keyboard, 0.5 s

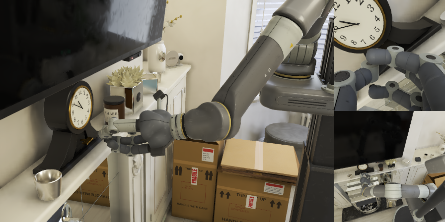R -139 352 748, -92 28 26, 38 68 63, 10, tips 0 -17 176, 30 -20 144, 0 16 178, -30 -20 144. Camera 1504, 1 35 94, 100 -2 0

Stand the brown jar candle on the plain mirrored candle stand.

> d24 w54 i12 e4 l4 z63 thumb 0 -35 0 index 0 68 34 middle 0 32 1 ring 0 68 34
